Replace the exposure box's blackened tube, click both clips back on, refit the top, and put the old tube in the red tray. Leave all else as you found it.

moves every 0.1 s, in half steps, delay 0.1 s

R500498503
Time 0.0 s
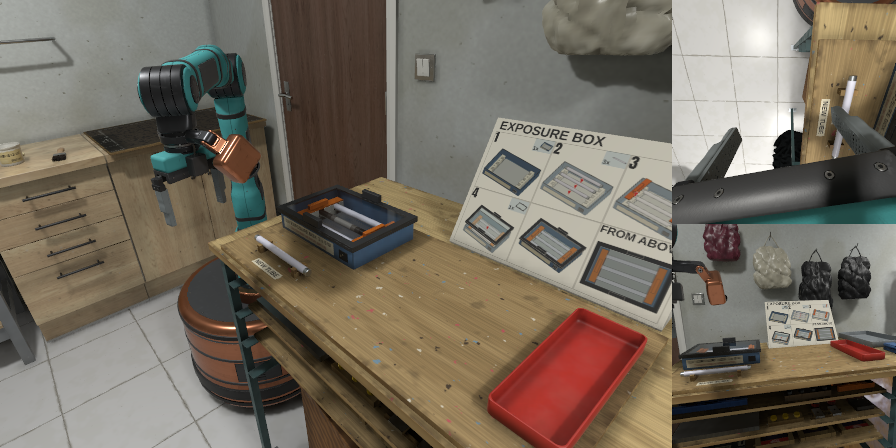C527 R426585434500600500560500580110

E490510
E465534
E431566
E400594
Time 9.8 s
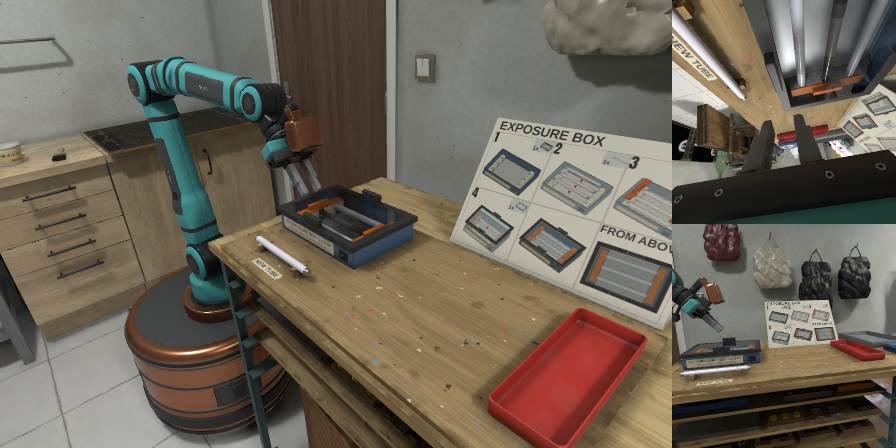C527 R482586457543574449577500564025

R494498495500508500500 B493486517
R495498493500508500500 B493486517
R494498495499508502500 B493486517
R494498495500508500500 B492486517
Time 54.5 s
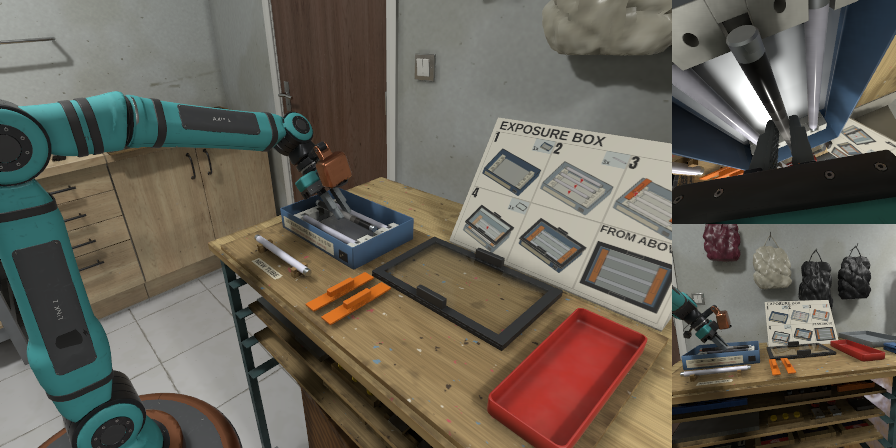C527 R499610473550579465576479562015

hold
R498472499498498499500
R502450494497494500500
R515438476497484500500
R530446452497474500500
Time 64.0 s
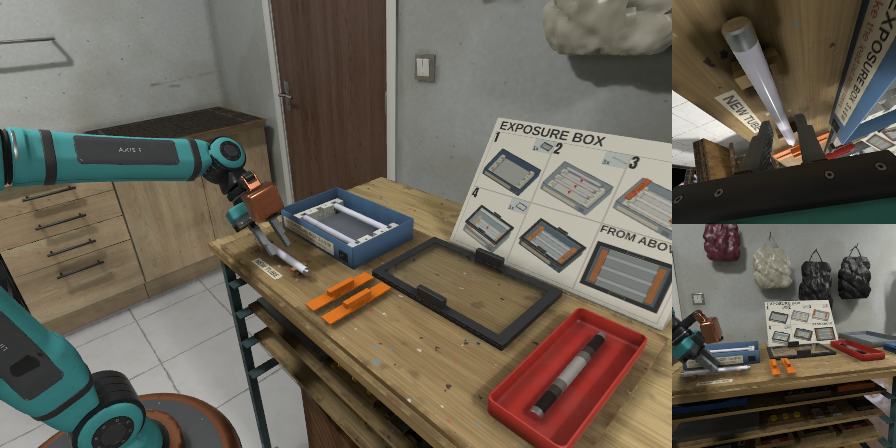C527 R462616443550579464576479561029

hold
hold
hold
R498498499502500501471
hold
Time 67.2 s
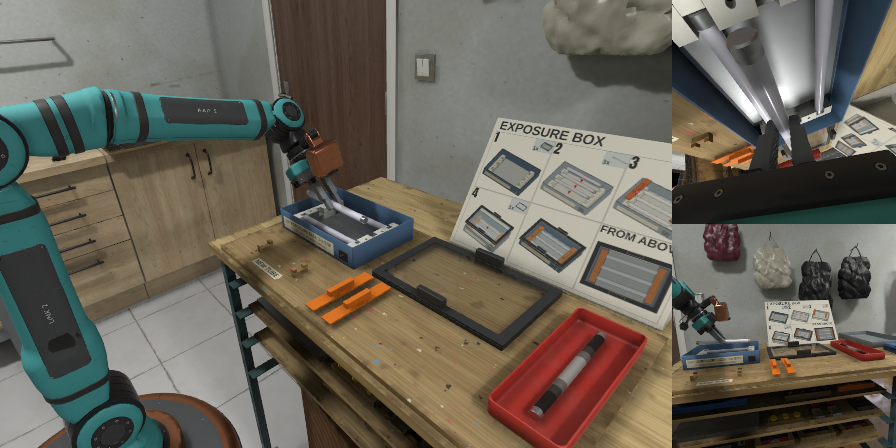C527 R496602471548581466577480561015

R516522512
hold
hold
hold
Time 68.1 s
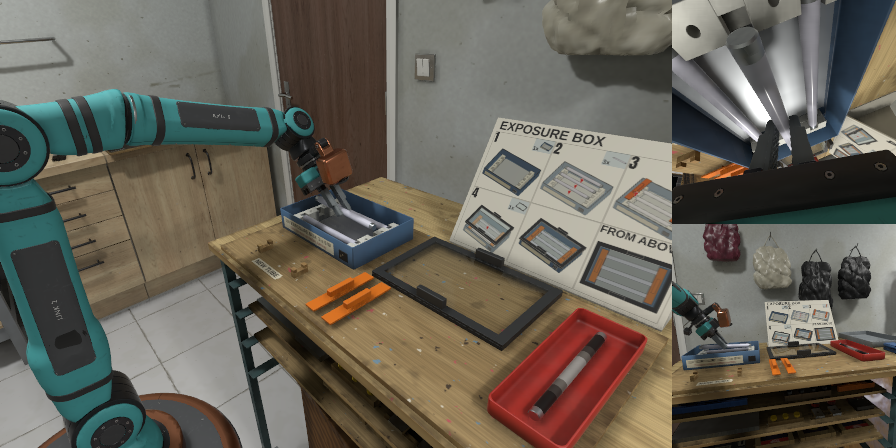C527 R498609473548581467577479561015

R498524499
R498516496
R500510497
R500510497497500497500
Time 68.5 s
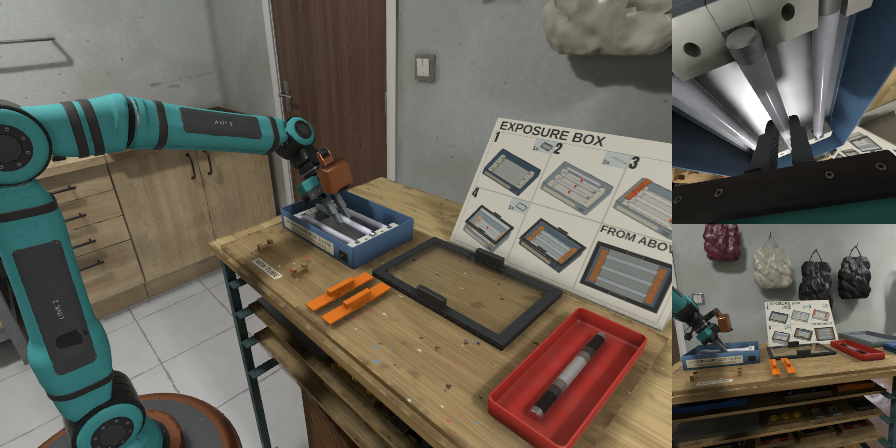C527 R498613473548581467576479561015

R498510499495500496500
R497510500495500496500
R497508500
R496506499498500499500
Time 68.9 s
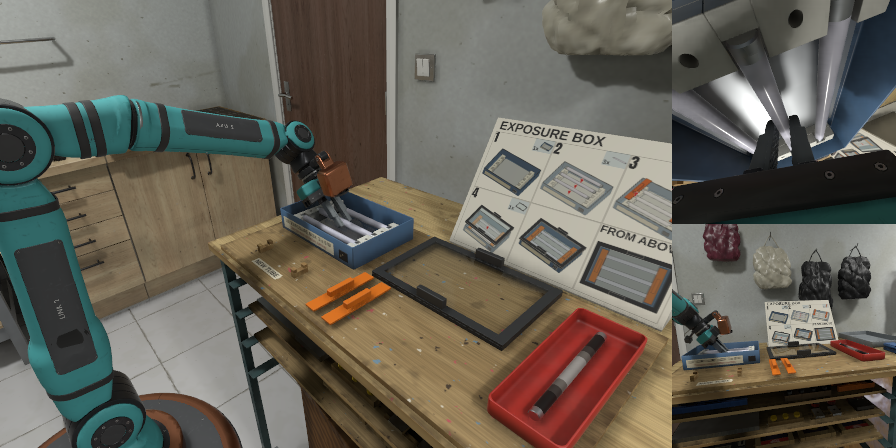C527 R499615473550580466576479561015

hold
hold
R498500499
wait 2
R498500499500500500511
hold
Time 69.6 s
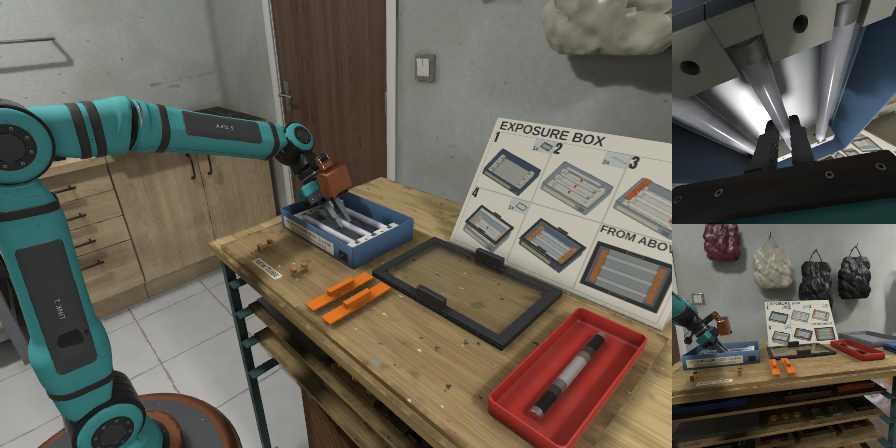C527 R498616473550579465576479562015

hold
hold
R498482499
R497452500
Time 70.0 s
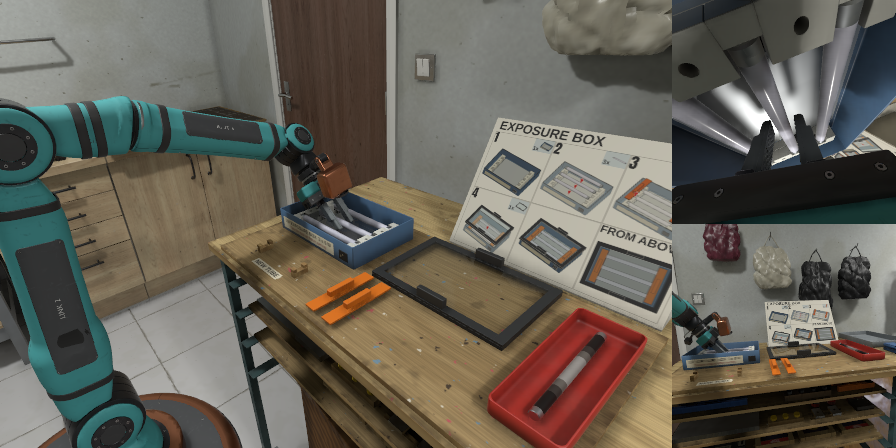C527 R498616473550579465576479562026

R497432497500494500500
R498426493497480497500
R498438480494468498500
R500454463494458498500
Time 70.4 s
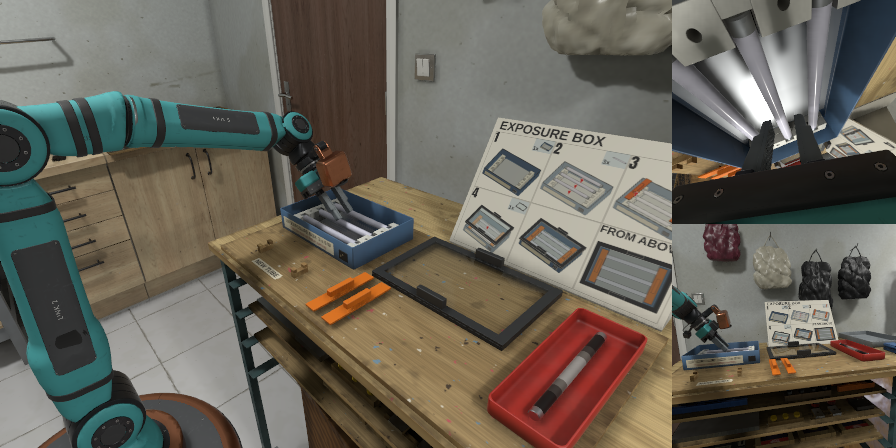C527 R499607472552579467572480566026

R501470448494454497500
R499484433493452495500
R497490428492450496500
R497496427492450496500
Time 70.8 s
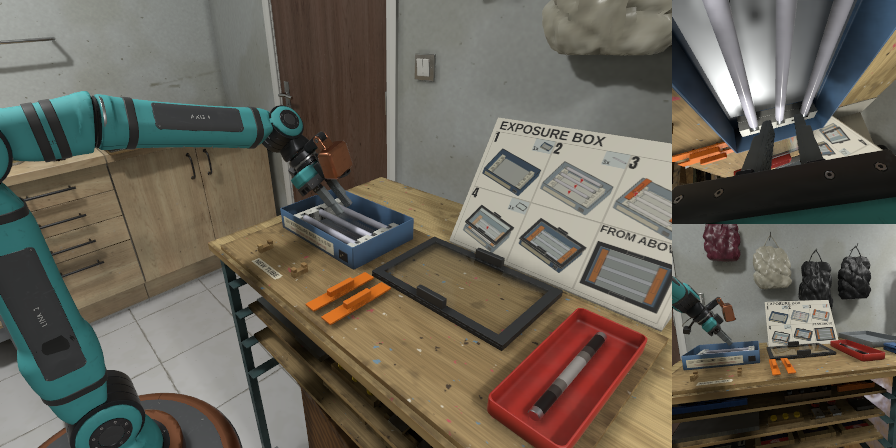C527 R499602465559577477555482581026

R496496429494450497500
R495496429494452496500
R496494429492452497500
R494496428492452496500
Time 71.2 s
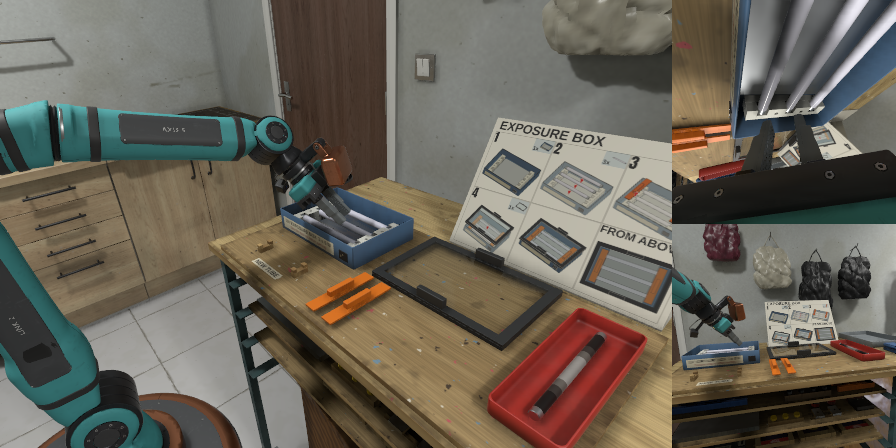C527 R499602452565576494526485595026

R495496429493452496500
R494496428493452495500
R493496428491452495500
R494498428492452496500
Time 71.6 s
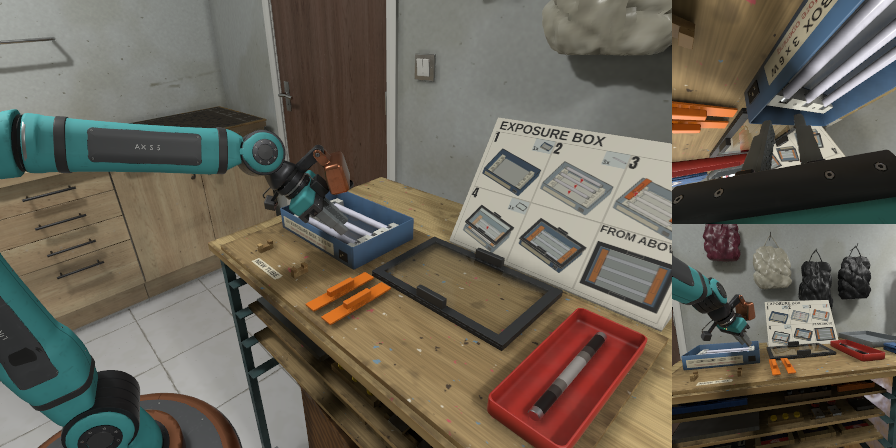C527 R498602442566574507502488599026

R493498430492450498500
R494498429492450497500
R493498429493450497500
R494496430493450496500
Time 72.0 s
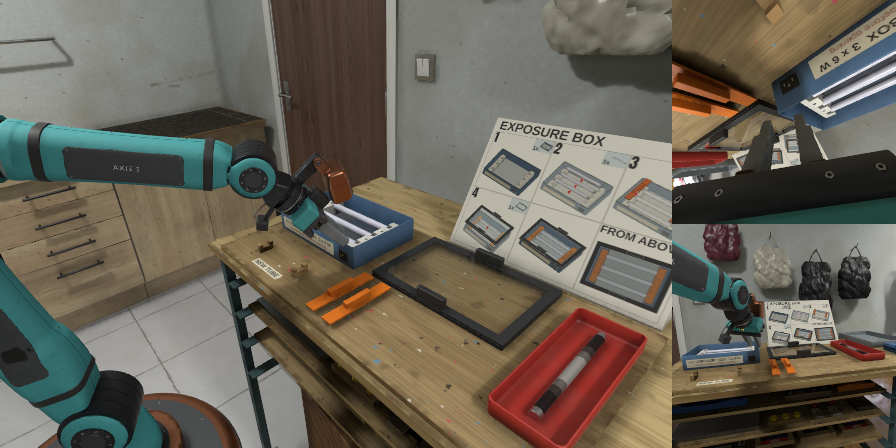C527 R497602430563574522475493596026

R492496430493452496500
R492498431493454497500
R492498440493460496500
R494498455495470497500
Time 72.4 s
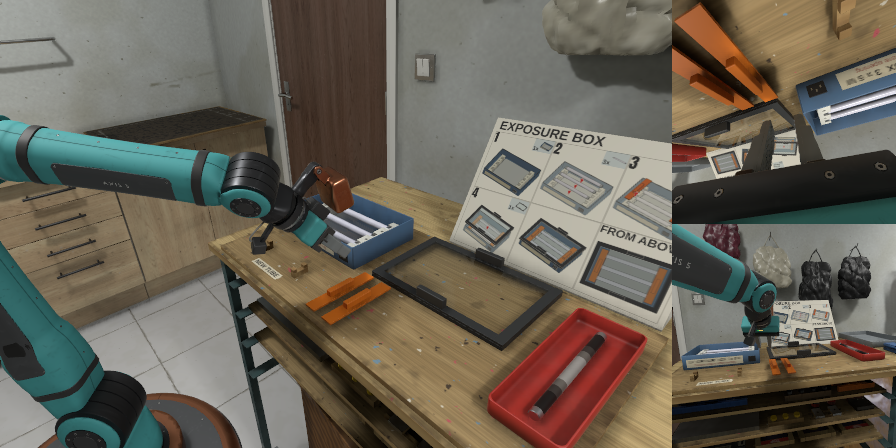C527 R496602419557574536449497586026

R496496471497480498500
hold
hold
hold
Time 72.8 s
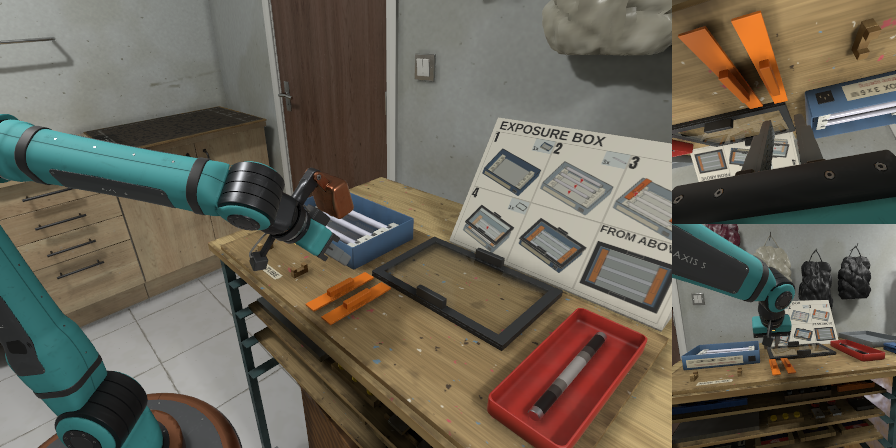C527 R496602413552574542437500578026

hold
R501524493
R502548488
R502568488
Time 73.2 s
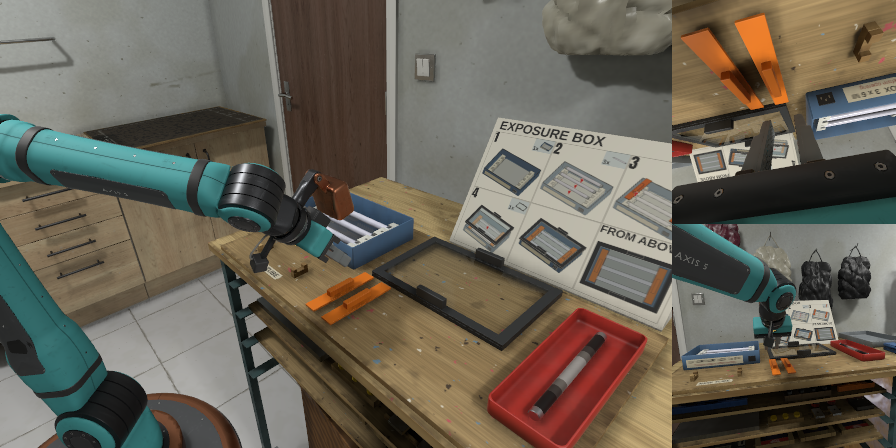C527 R496603412552574542437500578026

R501570493
R498556496
R497540497
R497520497
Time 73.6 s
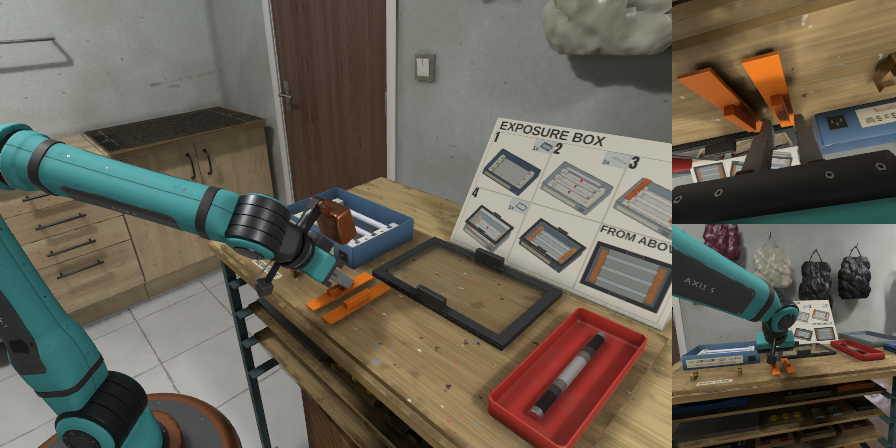C527 R496615411552574542437500578026

hold
hold
hold
R498498499500500500474
R498498499
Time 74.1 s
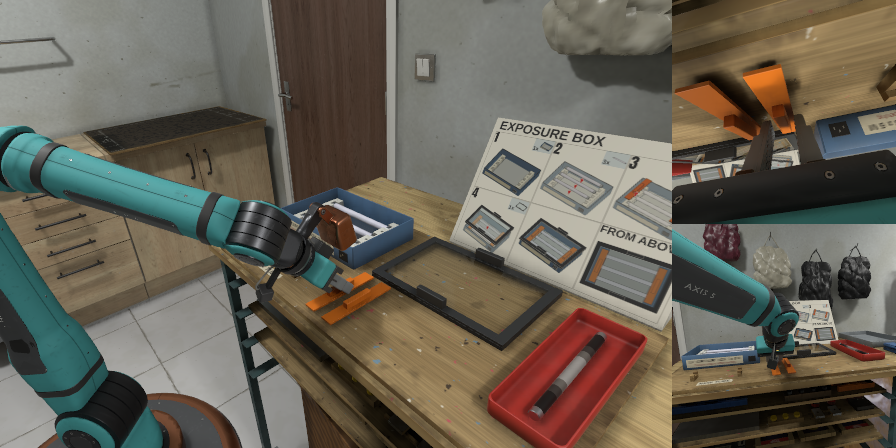C527 R496616411552574542437500578026

hold
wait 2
R498496499
R498492499
R498486499
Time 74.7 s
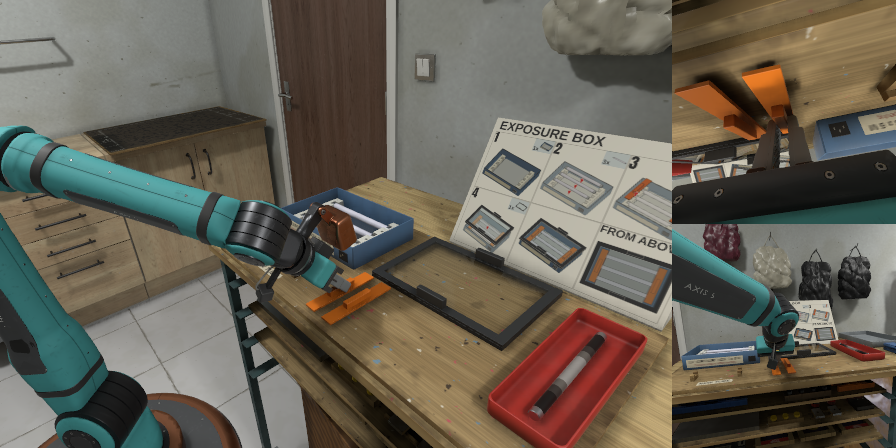C527 R496616411552574542437500578011

R497480500
R497474500
R498472499
R498472499
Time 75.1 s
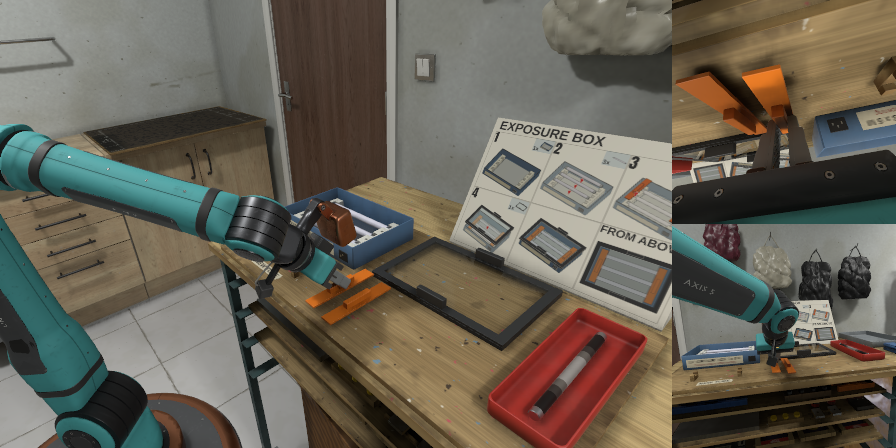C527 R496614412552574542437500578011

R497478497
hold
hold
R498496499
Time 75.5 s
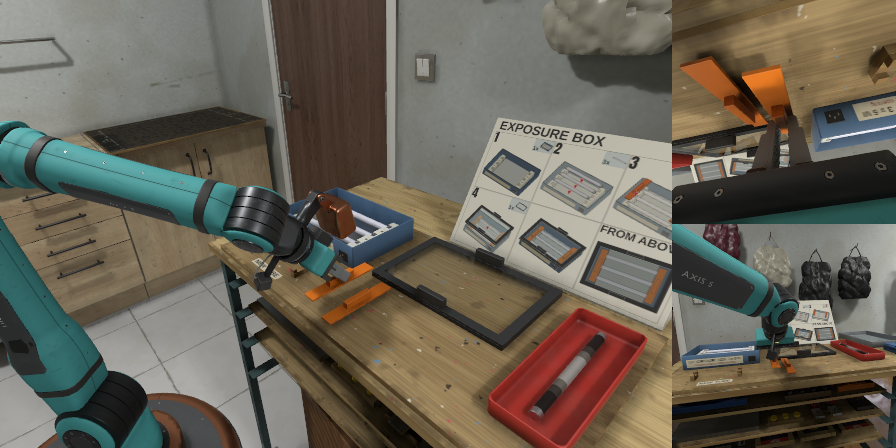C527 R496611411552574542437500578011

hold
hold
R499472502
R498448509
R492428532
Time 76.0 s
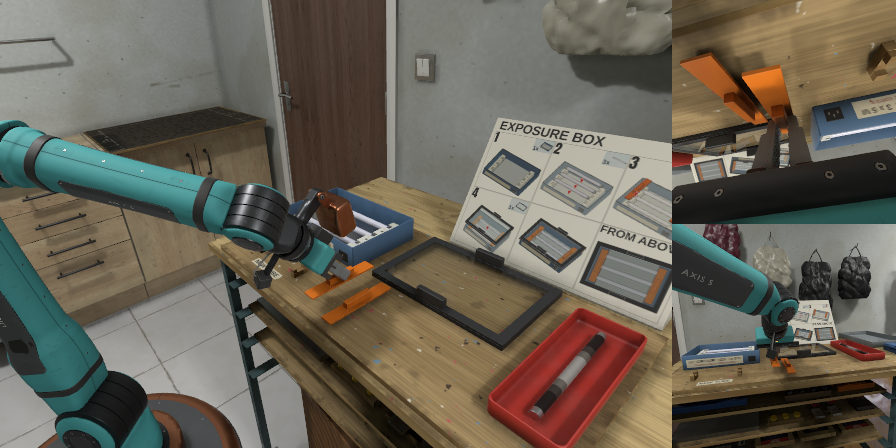C527 R496609412552574542437500578011

R488428560
R484446590
R482466611498500499500
R479484625
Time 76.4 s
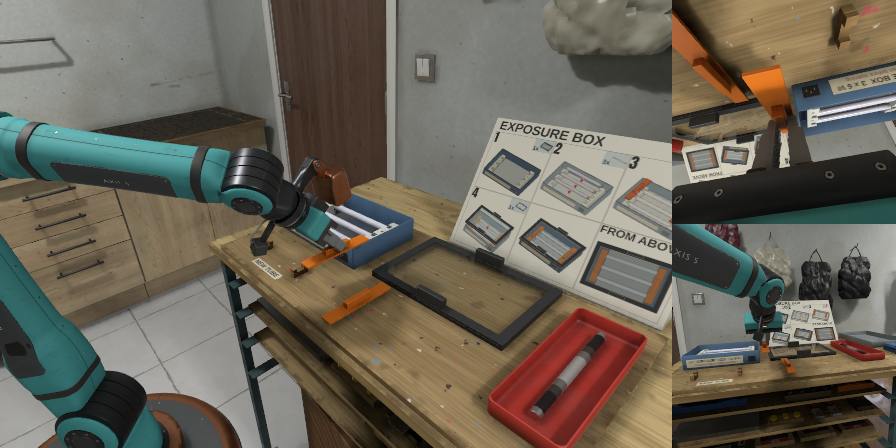C527 R495598422552575541437501578011

R477492630
R476496632
R476498632
R476498632
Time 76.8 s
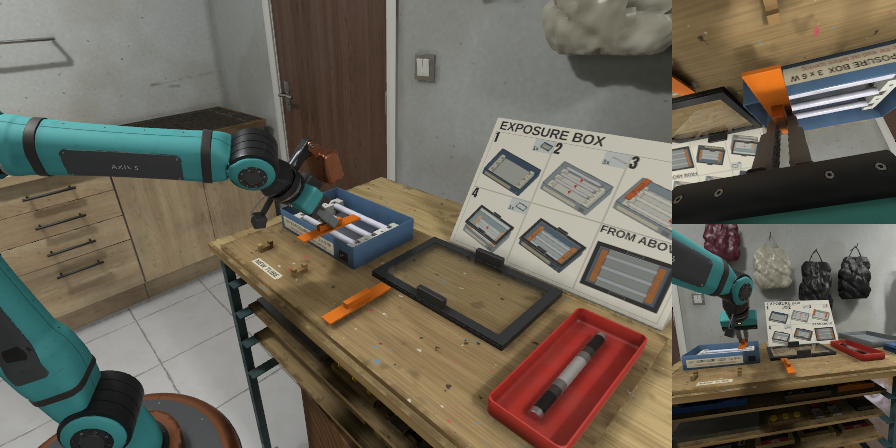C527 R491597444552575540438502578011

R478498633
R476498635501500498500
R476498635
R477498635
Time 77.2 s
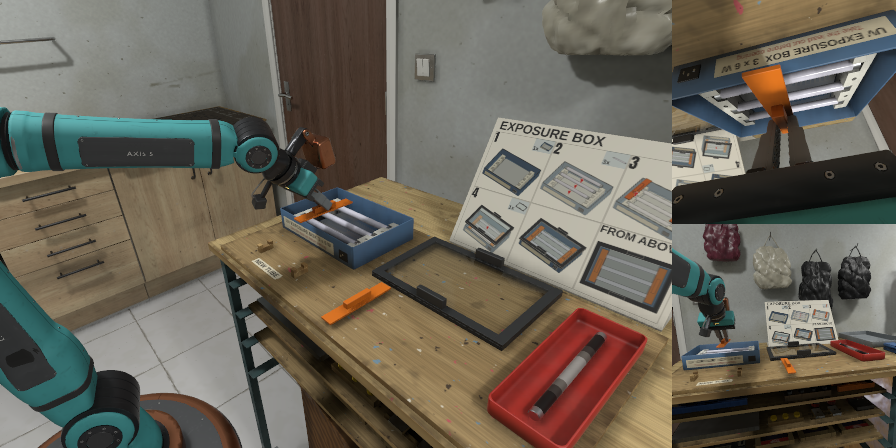C527 R487597469553575540438502578011

R477500632
R479506619500498500500
R482510603
R487522571
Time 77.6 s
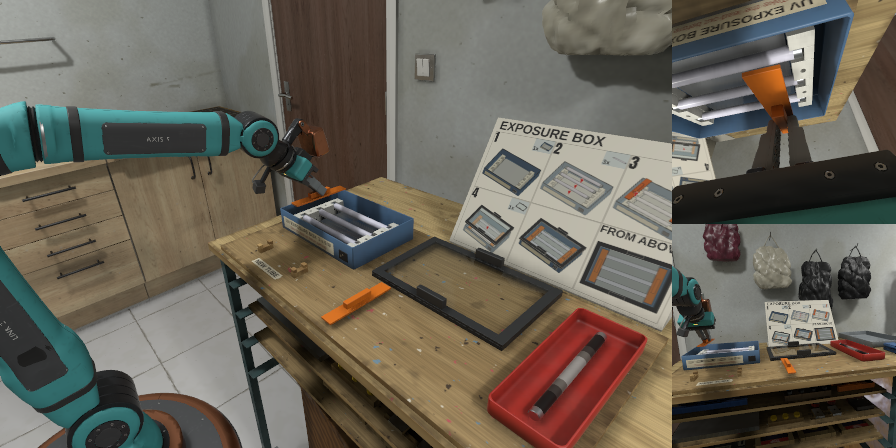C527 R485598487553575540438503578011

R492528542
R495524516
hold
hold
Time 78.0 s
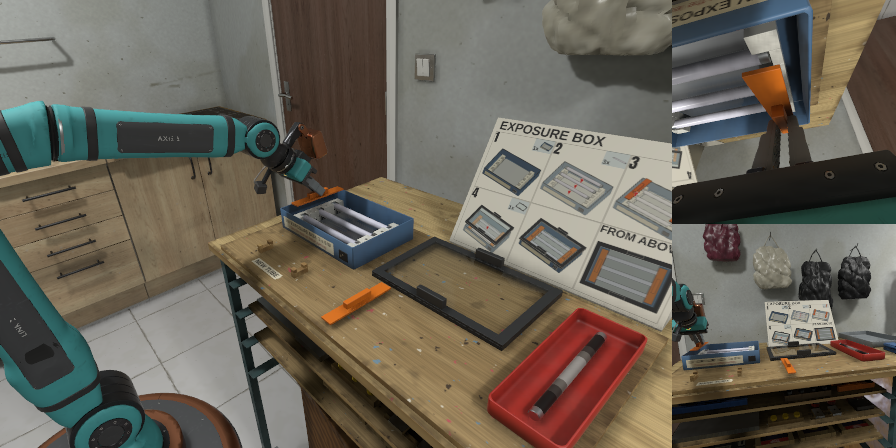C527 R483602494553575540437502578011

hold
R498510499
R498522499501500498500
R497528500
R496526499
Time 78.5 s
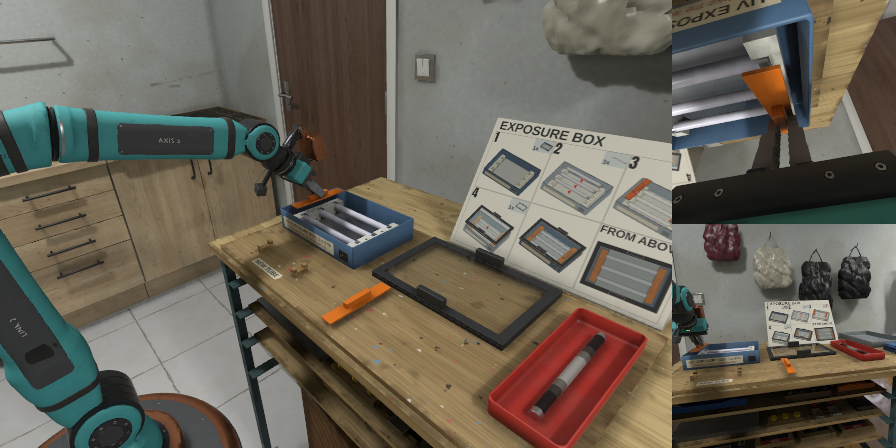C527 R483604494553575541437502578011

R497520497
R497518497
R498516499
R498516499
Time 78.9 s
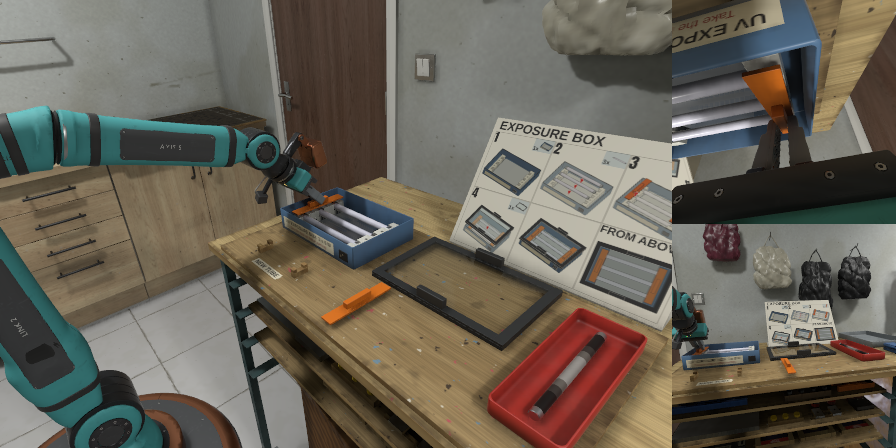C527 R483608494553574541437502578011

R498514499
R498514499
hold
hold
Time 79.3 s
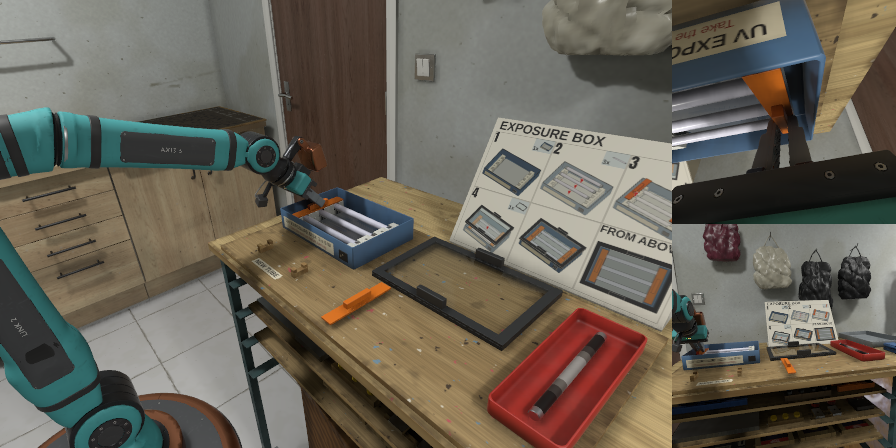C527 R483610494553574541437502578011

R501506498
R501500498
R501496498
R501494498
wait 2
R501492498500500500511
hold
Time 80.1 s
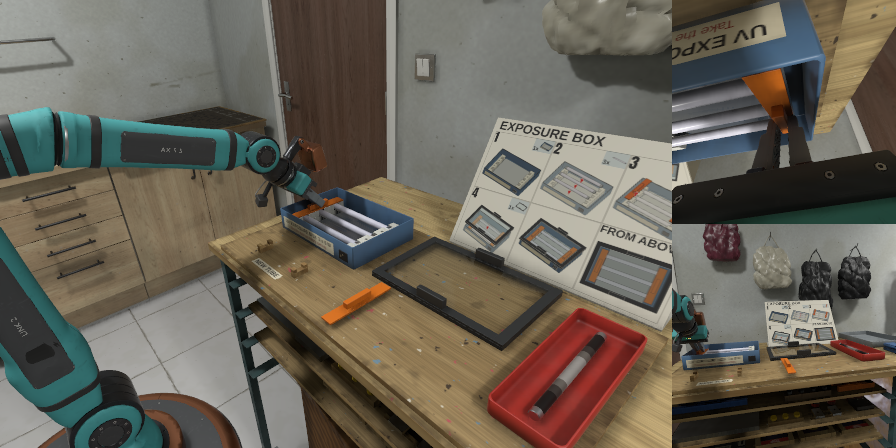C527 R483609494553574541437502578022

R498496499
hold
R497494497
R499476494
R501458486
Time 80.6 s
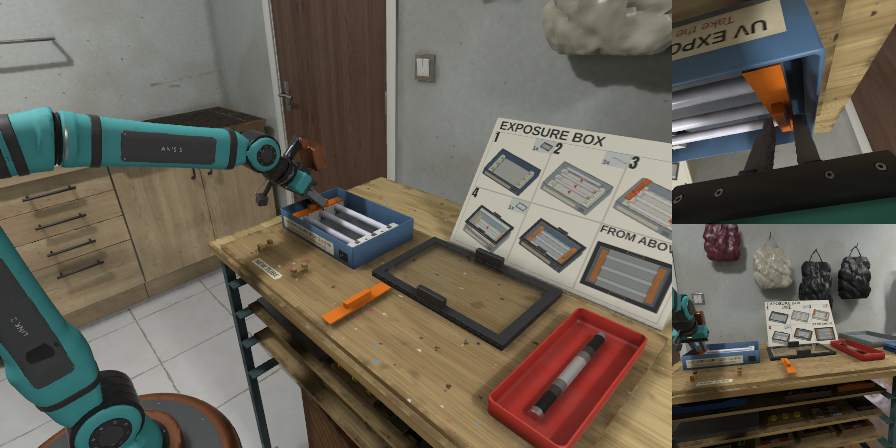C527 R483609494553574541437502578022

R507454459
R514462426
R522476394
R527488375500500500503
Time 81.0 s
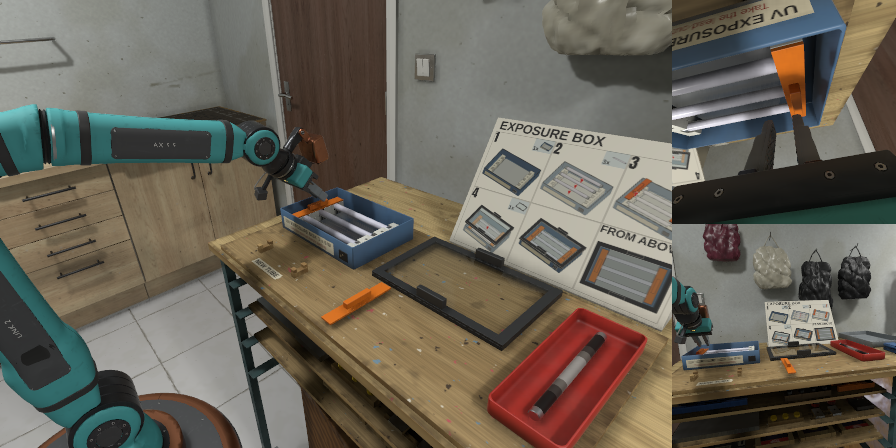C527 R485603487553574541437502578022

R527494365
R530498362
R528498361
R530498359
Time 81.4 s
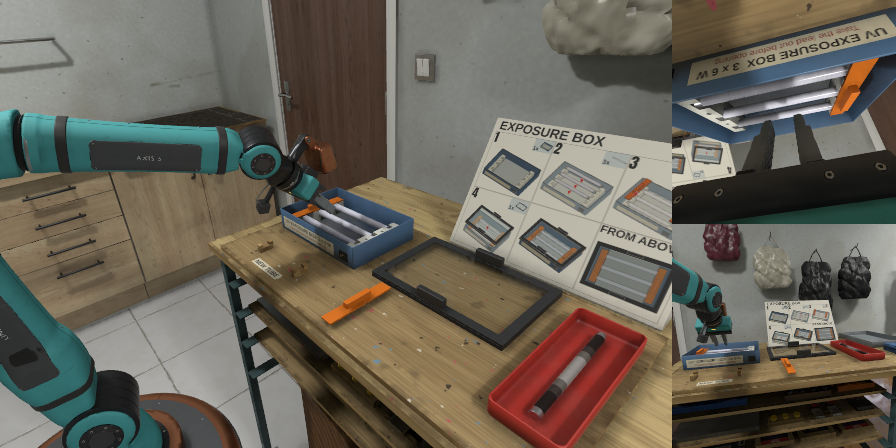C527 R490602463553574542437501578025

R530498359499502502500
R530498359
R530498359
R530500359500500500500
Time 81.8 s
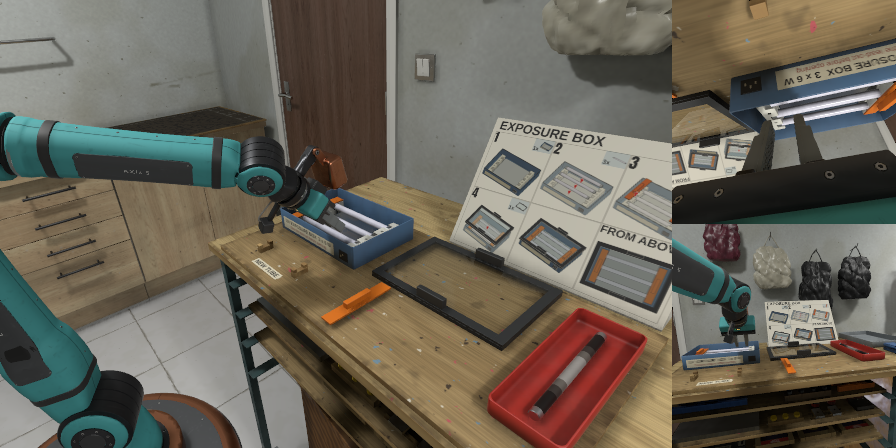C527 R495601443553574542437501578025

R529500359
R531500360
R530500365
R526500374499502502500
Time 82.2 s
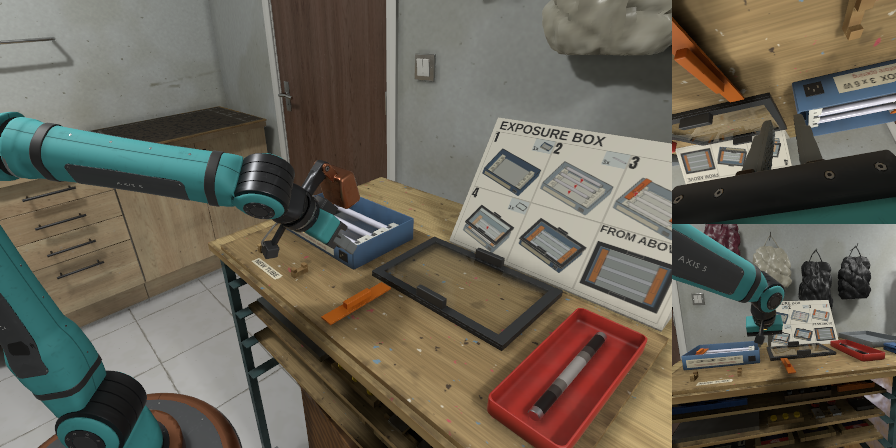C527 R500601420552574542437500577025

R521500396
R515498425
R508498455
R504500480500500500500
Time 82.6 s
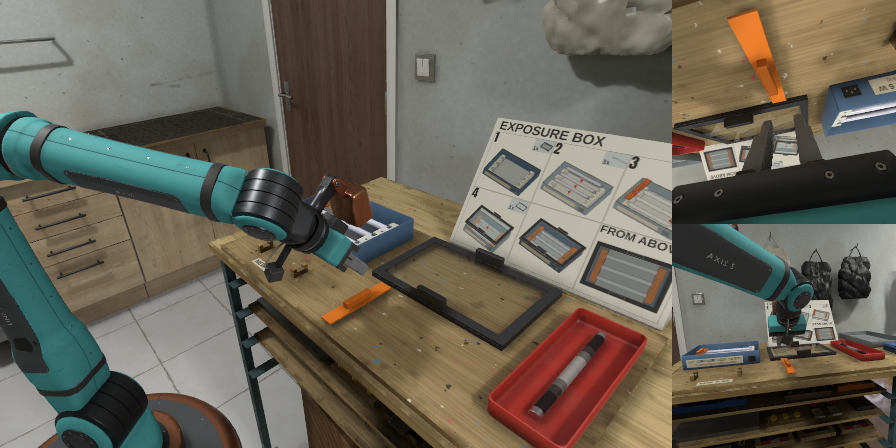C527 R503602403552574542437500578025

hold
hold
hold
R497522497
R497548497
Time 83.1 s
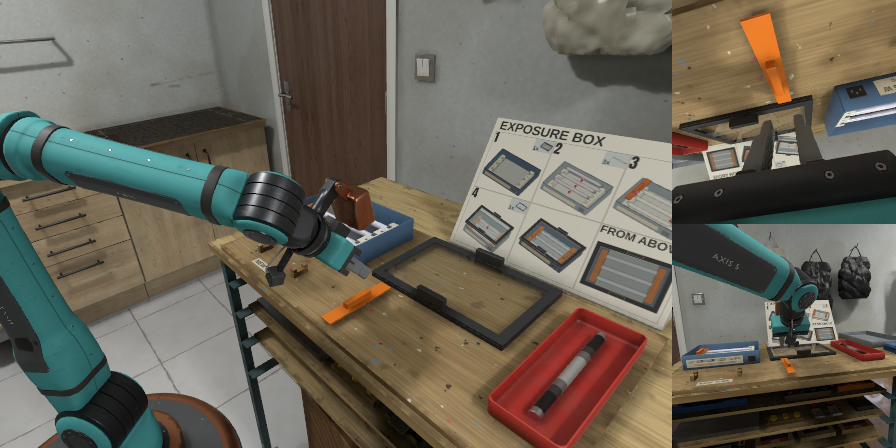C527 R504602402552574542437500578025

R497568497
R497568497
R496554499
R498538499
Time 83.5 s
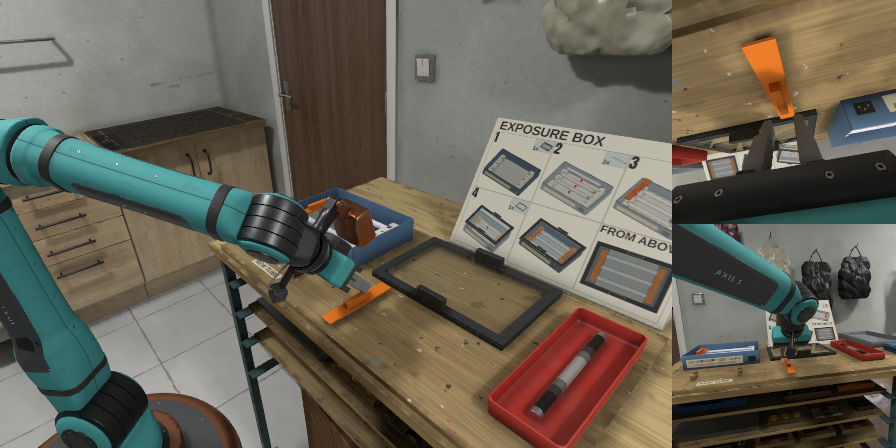C527 R504611402552574542437500578025

hold
R498508499
hold
hold
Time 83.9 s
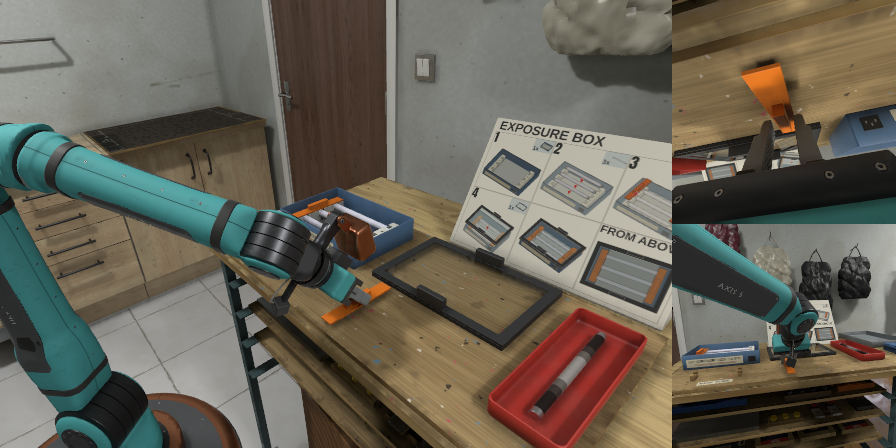C527 R504616402552574542437500578025

R498496499500500500475
hold
hold
R496498499
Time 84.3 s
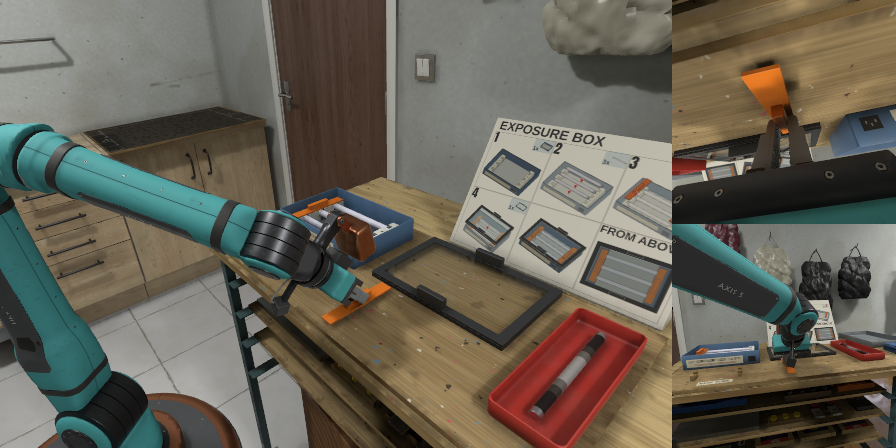C527 R504616402552574542437500578011

hold
R496496499
R498492499
R498486499
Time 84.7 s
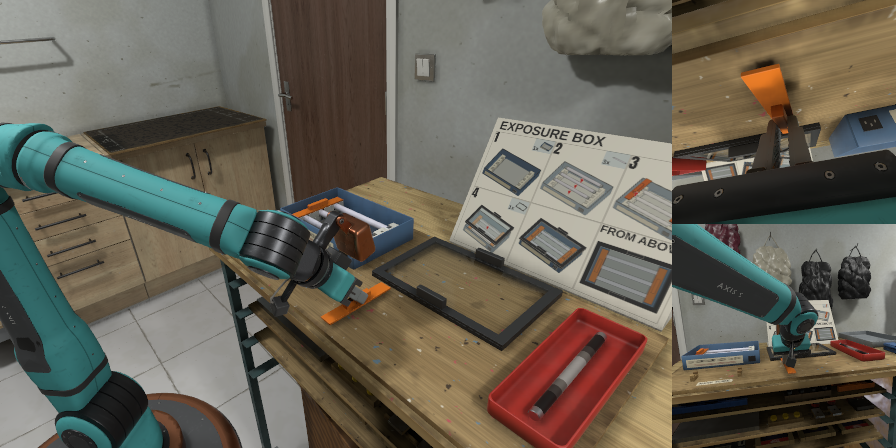C527 R504616402552574542437500578011

R498478499
R497472497
R497470497
R497474500
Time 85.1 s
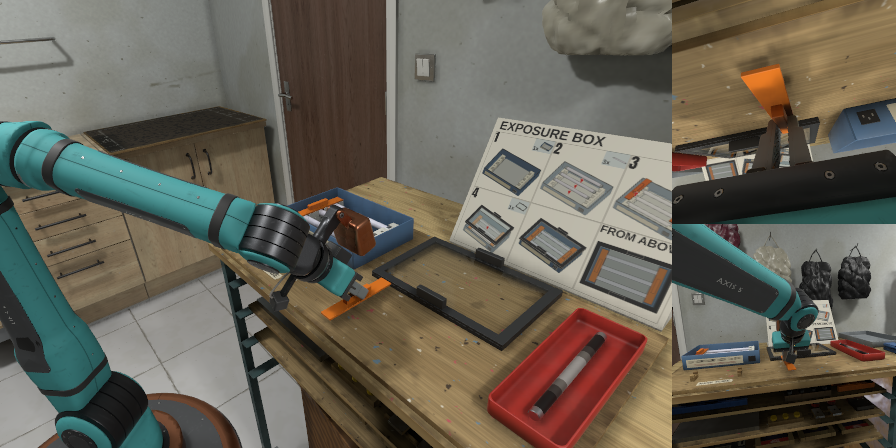C527 R504613402552574542437500578011

R497480500
hold
hold
hold
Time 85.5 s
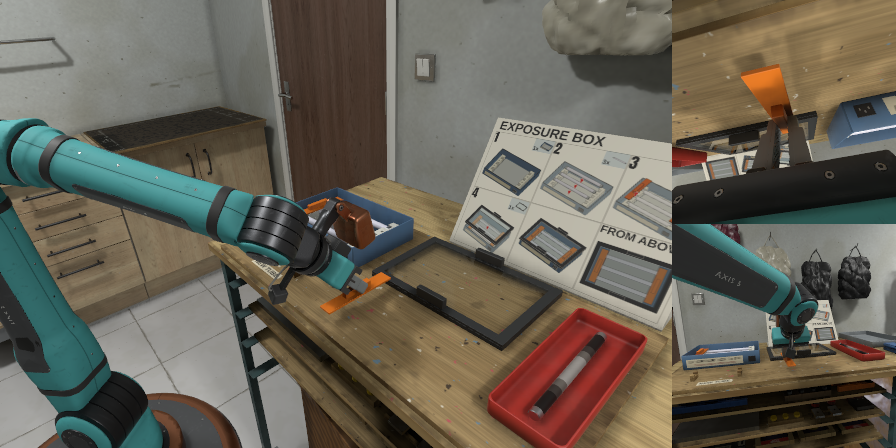C527 R504611402552574542437500578011

hold
R499470502
R501444508
R506424533
R512426561
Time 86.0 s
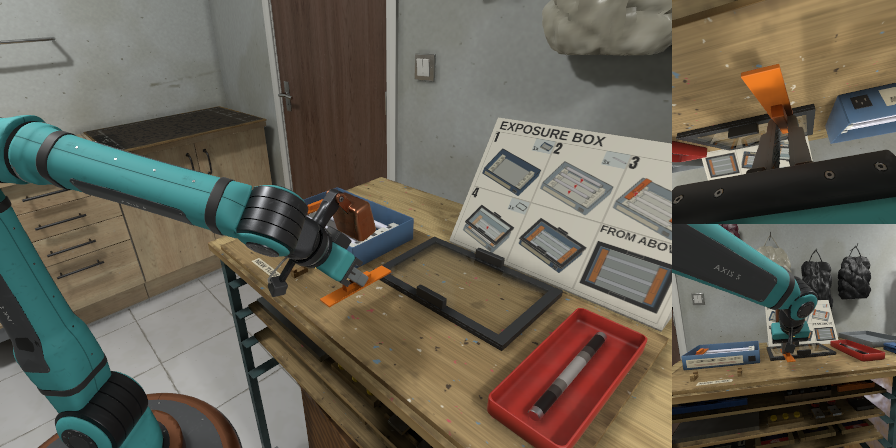C527 R504605403552574542437500578011

R520446593
R525466615
R528484628501500498500
R530492635
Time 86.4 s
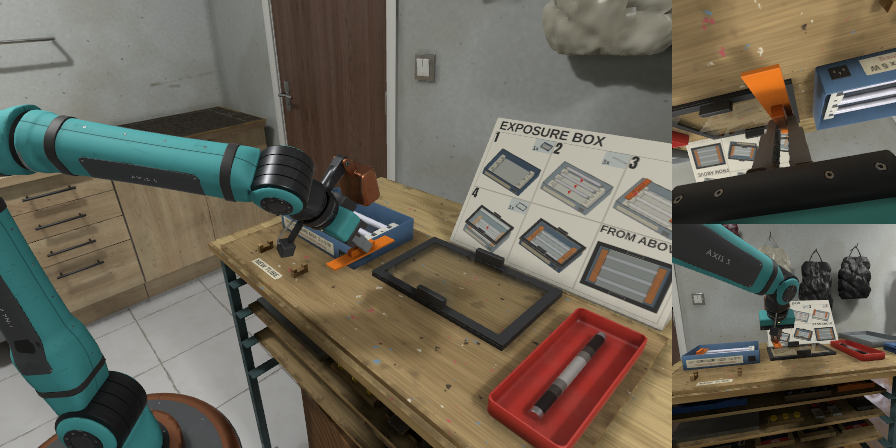C527 R508597418552575541437500578011

R530496635500500497500
R529498633
R526502624
R522508607
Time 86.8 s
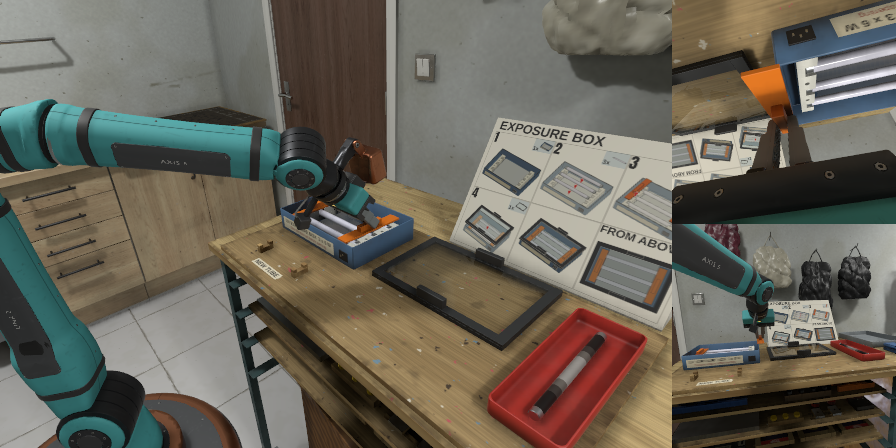C527 R513597440553575541438502578011

R515520574
R508528545
R502522520
hold
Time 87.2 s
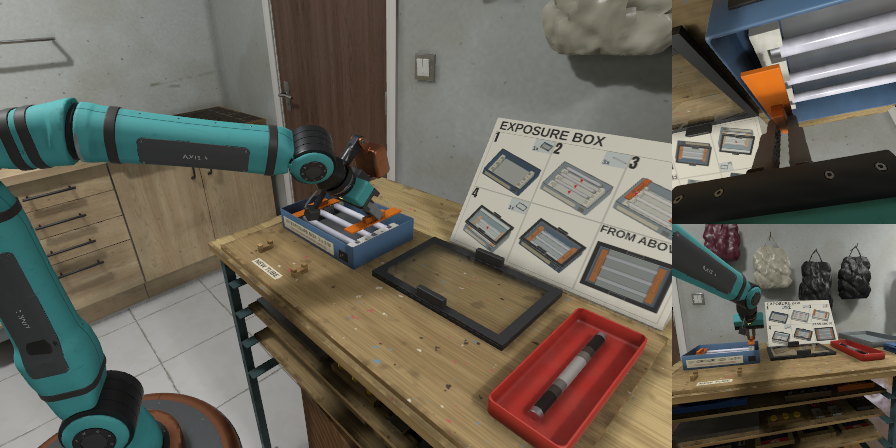C527 R516601453553574541437501578011

R498504499
hold
hold
hold
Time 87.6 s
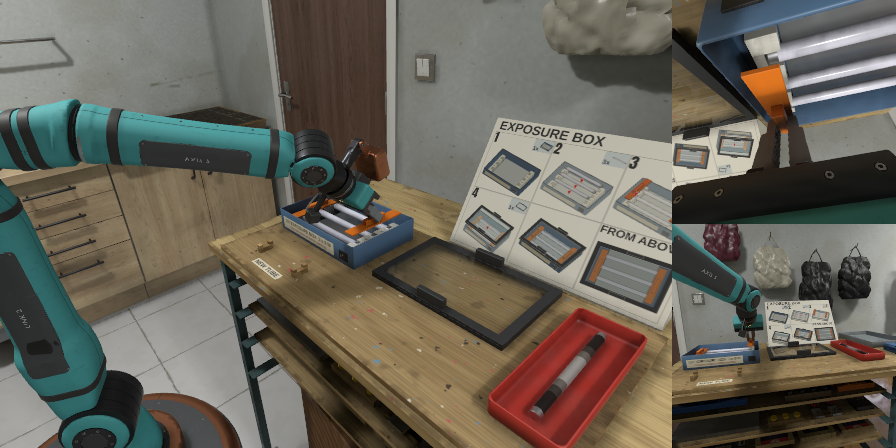C527 R516602453553574541437501578011

R499512502
R497524503
R497530503
R497526503
R497520500
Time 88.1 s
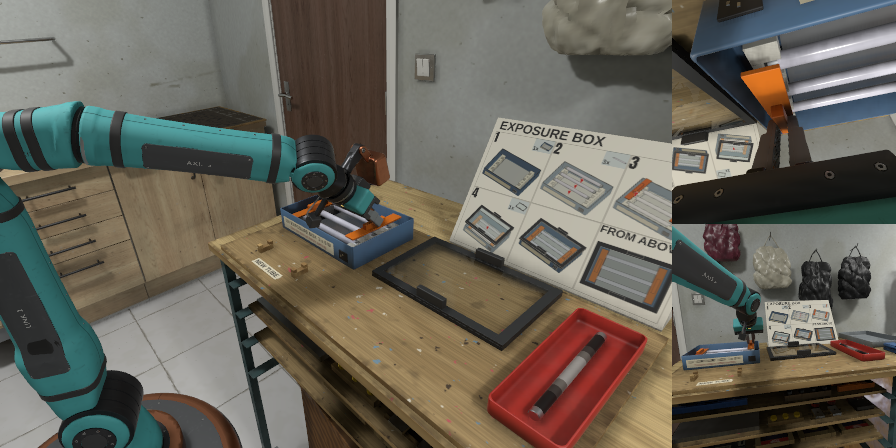C527 R516605454553574541437501578011

R497518500
R496516499
R498514499
R498512499
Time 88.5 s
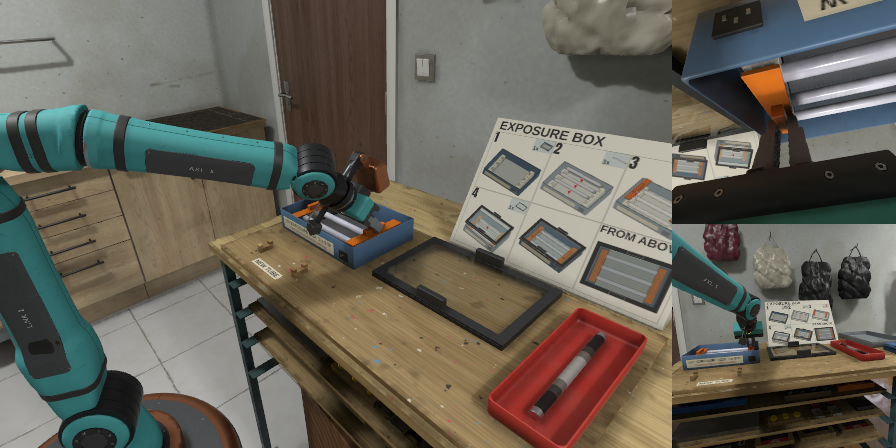C527 R516609454553574541437501578011

R498512499
R498514499
hold
R498506499
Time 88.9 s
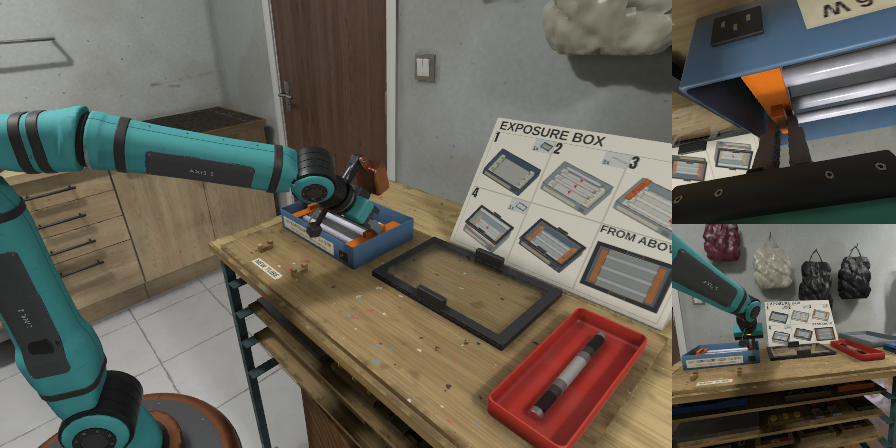C527 R516610454553574541437501578011

R498500499
R498496499
R498492499
hold
hold
R498492499500500500511
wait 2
